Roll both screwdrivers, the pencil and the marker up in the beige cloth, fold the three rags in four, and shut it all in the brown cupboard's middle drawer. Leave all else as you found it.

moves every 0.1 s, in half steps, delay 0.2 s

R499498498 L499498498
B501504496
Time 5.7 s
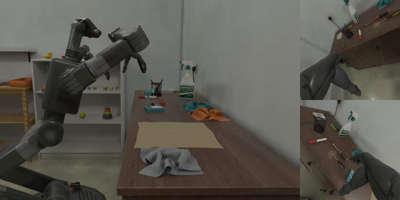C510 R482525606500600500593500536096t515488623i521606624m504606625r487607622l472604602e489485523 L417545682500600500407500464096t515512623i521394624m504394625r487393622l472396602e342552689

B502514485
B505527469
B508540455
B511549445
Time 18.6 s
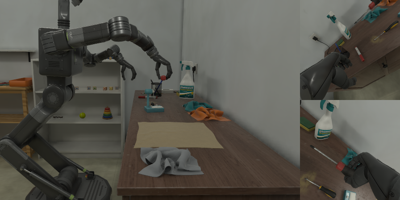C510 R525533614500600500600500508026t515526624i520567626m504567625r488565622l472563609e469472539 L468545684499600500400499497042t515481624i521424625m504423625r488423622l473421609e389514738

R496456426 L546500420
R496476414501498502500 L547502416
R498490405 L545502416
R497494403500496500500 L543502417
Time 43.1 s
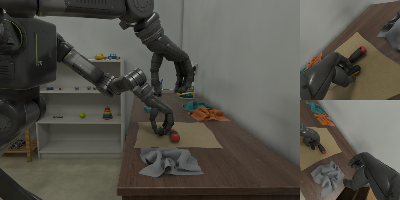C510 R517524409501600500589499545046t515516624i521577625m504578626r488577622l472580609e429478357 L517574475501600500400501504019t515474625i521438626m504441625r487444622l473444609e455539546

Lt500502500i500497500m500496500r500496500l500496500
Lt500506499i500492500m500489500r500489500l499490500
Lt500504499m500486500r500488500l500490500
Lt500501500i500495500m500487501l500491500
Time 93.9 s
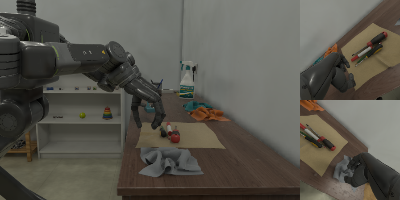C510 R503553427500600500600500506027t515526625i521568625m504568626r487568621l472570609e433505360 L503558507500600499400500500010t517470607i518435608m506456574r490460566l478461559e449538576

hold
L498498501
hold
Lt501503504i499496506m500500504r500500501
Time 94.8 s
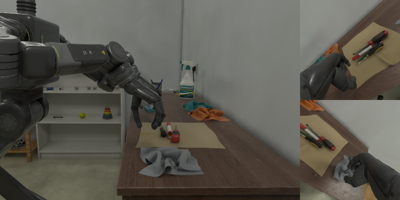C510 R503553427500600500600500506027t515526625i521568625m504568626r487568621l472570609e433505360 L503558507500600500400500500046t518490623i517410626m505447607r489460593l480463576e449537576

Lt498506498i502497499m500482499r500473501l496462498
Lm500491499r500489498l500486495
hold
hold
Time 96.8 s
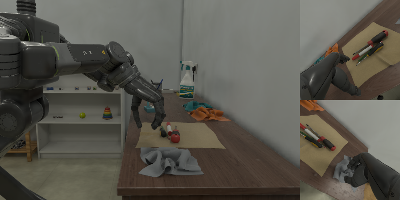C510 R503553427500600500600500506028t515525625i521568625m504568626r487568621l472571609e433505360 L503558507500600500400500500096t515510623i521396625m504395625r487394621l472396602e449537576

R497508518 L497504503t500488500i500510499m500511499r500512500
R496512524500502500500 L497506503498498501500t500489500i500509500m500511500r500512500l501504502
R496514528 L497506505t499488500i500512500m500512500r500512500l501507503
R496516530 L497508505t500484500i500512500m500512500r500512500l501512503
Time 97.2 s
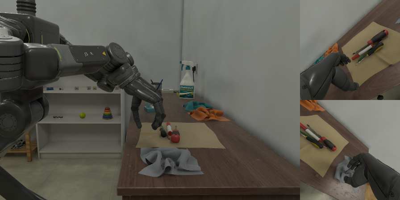C510 R503554430500600500600500506029t515525625i521569625m504569626r487570621l472572609e435506362 L503559508500600500400500500070t516493624i521409625m504408625r488408621l472404606e448538577

R496514528 L495508505500498500500i500511500m500512500r500512500l500509502
R496514528500502500500 L495510504t500492500i500511500m500512500r500512500l500510500
R496514528e521508517 L495510504500498500500t500498500i500505500m500507500r500505500l500511500
R496514528500502500500 L497510503t500499500i500506500m500505500r500505500l500511500
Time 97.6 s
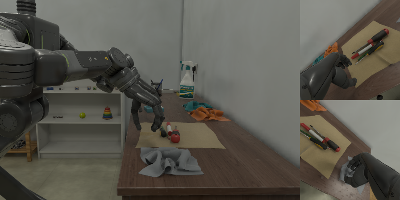C510 R502558435500600500600500505029t515525625i521569625m504569626r487570621l472572609e438510365 L502561508500600500400500499040t515478625i521423626m504423625r488423622l473415609e447539577

R498514528 L497508505500498500500t500499500i500502500m500501500r500503500l500508500
R498514528499502498500 L497508505t500494498i500505499m500502499
R498516528 L495508505t500499500i500502500m500501500
R497514526500502500500 L495510504t500501500i500501500m500501500
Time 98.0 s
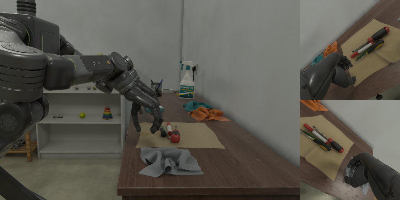C510 R502561440500600500600500504029t515525625i521569625m504569626r487570621l472572609e442512368 L502563509500600500400500498032t515476625i521430626m504429625r488429622l473427609e446540577

R497516526 L495512504
R497516526 L497512503500498500500i500499500m500501500
R495518526 L497514503
R496516524 L496514501
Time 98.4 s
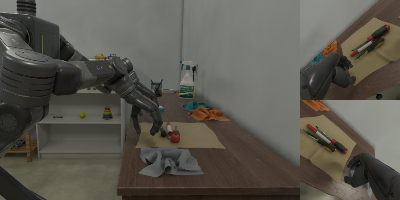C510 R501564445500600500600500503029t515525625i521569625m504569626r487570621l472572609e445515372 L501566509500600500400500498030t515475624i521431625m504430625r488430622l473428609e445541578

R496518522 L496516501
R497520518 L497518503
R496524516 L497520503
R497522511 L496520501
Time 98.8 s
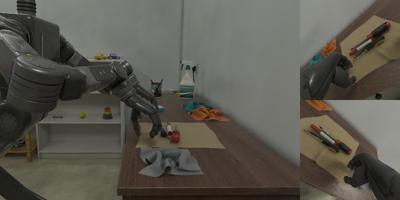C510 R501569450500600500600500503029t515525625i521569625m504569626r487570621l472572609e447518375 L501569510500600500400500497030t515476624i521431625m504431625r488430622l473428609e444542578

R498518507 L496518501
R499514504 L498512501
R499508502 L498508501
hold
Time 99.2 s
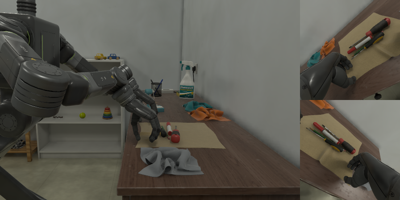C510 R501573451500600500600500503029t515525625i521569625m504569626r487570621l472572609e448521376 L501573510500600500400500497030t515476624i521431625m504431625r488430622l473428609e442544579

hold
R498498501
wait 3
R498502501 L498502501
R498504501 L498504501
R498506501 L498506501
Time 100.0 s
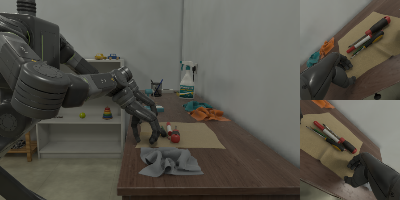C510 R501574451500600500600500503029t515525625i521569625m504569626r487570621l472572609e447521376 L501574510500600500400500497030t515476624i521431625m504431625r488430622l473428609e442544579

R498504501 L498504501
R498504501 L498504501
R498504501 L498504501
R498506501t500499499 L498506501
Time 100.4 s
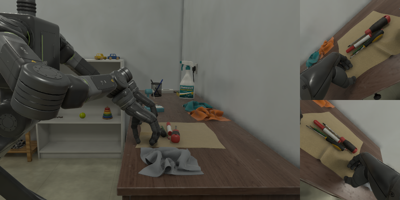C510 R501575451500600500600500503029t515525625i521569625m504569626r487570621l472572609e447521376 L501575510500600500400500497030t515476624i521431625m504431625r488430622l473428609e441544578

hold
R498504501 L498504501i501500500
hold
hold
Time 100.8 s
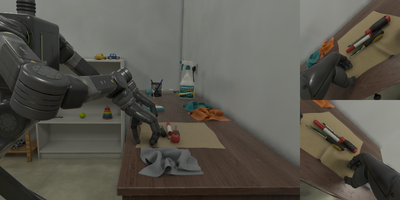C510 R501575451500600500600500503030t515524624i521569625m504569625r487570621l472572609e447522376 L501575510500600500400500497030t515476624i521431625m504431625r488430622l473428609e441544578

R498504501499500498500t500504500i500495500m500495500r500496500l501495500 L498504501499500498500t500496500i500504500m500504500r500505500l500505500
R498504501499500496500 L498504501499500496500
R498504501499500496500i500495500m500495500r500496500l500495500 L498504501501502496500i500504500m500504500r500505500l500505500
R500506500t500503501i500494500m500495500r500496500l500495500 L502506501t500495500i500505500m500505500r500505500l500505500
R504506499t500503500i500495500m500495500r500496500l500495500 L507506502r500505500l500505500
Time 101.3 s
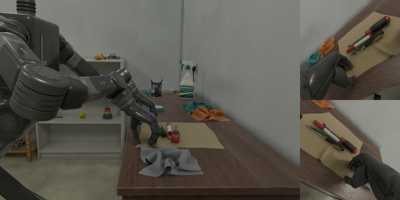C510 R501575451502600500600498503022t515526624i521564626m504564625r487566621l472567609e447522376 L500575509502600500400502497024t514474624i521435625m504435625r488435622l472433609e441545579

R508506500t500504500i500494500m500495500r500496500l500494500 L509506502t501495500i500505500m500505500r500505500l500505500
R508506500t500506500i500494500m500495500r500496500l500494500 L509504502t501495500i500505500m500505500r500505500l500505500
R508504500i500494500m500495500r500496500l500494500 L509504502t501495500i500505500m500505500r500505500l500505500
R508506500t501506500i500494500m500495500r500495500l500494500 L509504502t501495500i500505500m500505500r500505500l500505500
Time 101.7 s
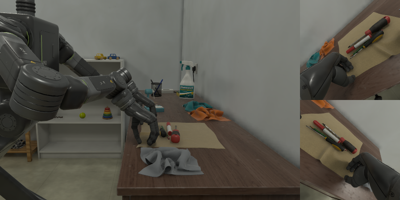C510 R502575451502600500600498503014t514528624i521557626m504558625r487561621l472560609e447522377 L501575510502600500400502497015t514470624i521440625m504440625r488441622l472439609e441544579

R508506500t501506500i500494500m500495500r500495500l500494500 L507504502t500495500i500505500m500505500r500505500l500505500
Rt500507500i500494499m500495500r500495500l500494500 L505504503t500494500i500505500m500505500r500505500l500505500
R504504499t500507500i500494499m500494500r500495500l500494500 Lt500494500i500505500m500505500r500505500l500505500
Rt500508500m500494500r500495500 L502506501t500493500i500506500m500505500r500505500l500506500
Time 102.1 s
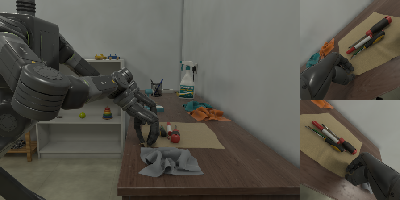C510 R503575451502600500600498503001t515534625i521549625m504552626r487555621l472552610e448522377 L503575510502600500400502497003t515465625i521447626m504447626r487448622l472446609e442544578

R502506499t500508499r500495500 Lt500493500i500506499m500505500r500504500
R500506500t501509497m500497498r500495500 Lt501492499m500504499
Rt502520493i499493498m501494497 Lt501492499i500502499m500501499
Rt503529488i498487495m501491495 Lt502484495i499507497m500504498l501500500
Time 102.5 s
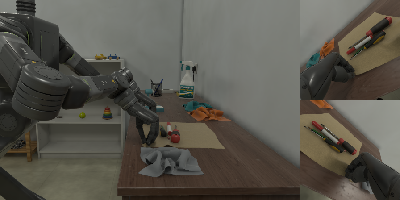C510 R503575451503600500600497503000t515537626i522548625m504549627r487549622l472549610e448522377 L503575510503600500400503497000t514463626i522450626m504451626r487452622l472451609e442544578

Rt503531486i498485494m501490495 L501506502t503475490i498513495m501506497
Lt504468484i497518492m501508496
hold
Lt504475487
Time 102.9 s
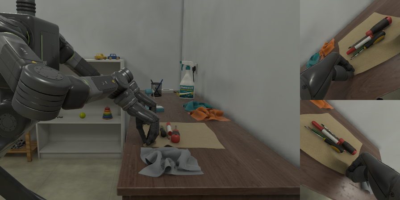C510 R503575451503600500600497503000t515539625i519547624m504550626r487547622l472549610e448522377 L503575510502600500400502497000t514454624i522451625m505453625r487453622l473451609e442544578

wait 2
R499504498 L501502502
R501500498 L501498502
R504496499501500502500 L502492501499498502500
R506490498 L504486501
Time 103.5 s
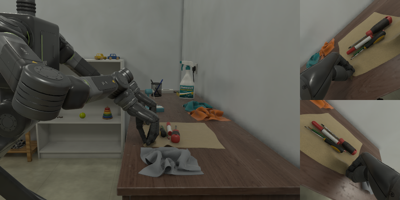C510 R503575451503600500600497503000t515539625i519547624m503550626r487547622l472549610e448522377 L503575510502600500400502497000t514453623i523451625m505453625r487453622l473451609e442544578

R508484500501500504500 L507480502499500502500
R508478500 L507478504501500502500
R511478501501500502500 L509478504
R513480501 L513480501
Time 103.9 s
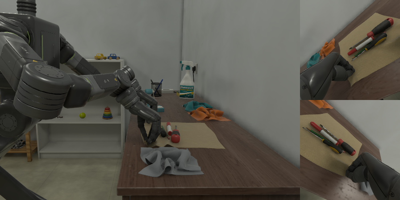C510 R505573451501600500600499503000t515539625i519547624m503550626r487547622l472549610e449521377 L504572510501600500400501497000t514453623i523451625m505452625r487453622l473451609e443543578

R516482499 L515482502
R518484499 L515484502t501504501i498498500m499497500r500497500l500496500
R517486501 L515486502
R513488502 L513488502t502495498i498504498m500500499r500497500
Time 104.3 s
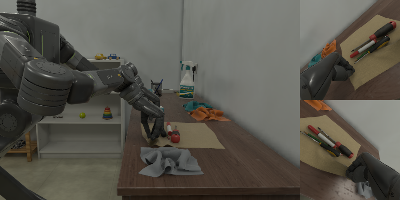C510 R509569451500600500600500503000t515539625i519547624m503550626r487547622l472549610e450519378 L508569510500600500400500497000t514455623i522449626m504451625r488451622l473449609e445541577

R511490501 L509490502t502487495i499509497m500503499
R506492498 L504492501t502494498i500505499m500501500
Lt501500499i500502499m499500500
Lt501502500i500501499m500499500
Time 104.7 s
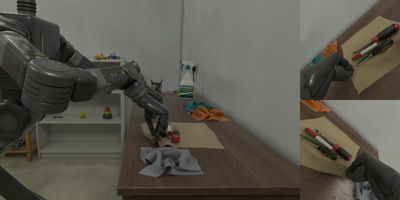C510 R511568451500600500600500503000t515539625i519547624m503550626r487547622l472549610e451519378 L510567510500600500400500497000t513454623i522449626m504450625r487449622l473447609e447540576

hold
Lt501499499
hold
Li500502500
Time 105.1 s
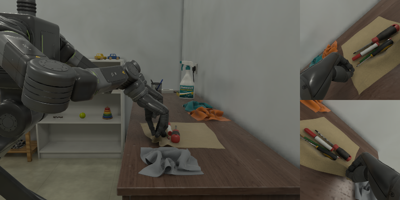C510 R511568451500600500600500503000t515539625i519547624m503550626r487547622l472549610e451518378 L510567510500600500400500497000t514456623i522448625m504450625r487449622l473447609e447540576

hold
L498500501
hold
hold
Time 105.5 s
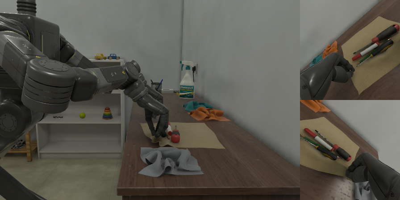C510 R511568451500600500600500503000t515539625i519547624m503550626r487547622l472549610e451518378 L510567510500600500400500497000t514456622i523449626m504450625r487449622l473447609e447540576

hold
Lt500499500i500501500
L496500499t500506501i501495501m499494501r500494501l499494501
L491502498t500518501i500484501m499487501r500489500l499485501
L488504495t500525501i500478501m499478501r500477501l500482500
L486506494t500521500i500480499m501485499r500482500
